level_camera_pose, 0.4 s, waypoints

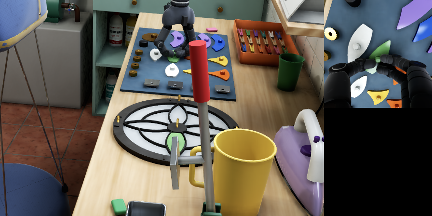R 89 665 1672, -1 100 0, 90 0 44, 4, tips 0 -16 159, 15 14 161, -15 7 158. Base. Camera 1522, 3 46 89, 100 -7 0
R522666668499600500590500544004t500500500i500500500m500500500 B500500500

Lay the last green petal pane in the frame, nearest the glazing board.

R522665668499600500590500544000t500507497i500492497m500499500
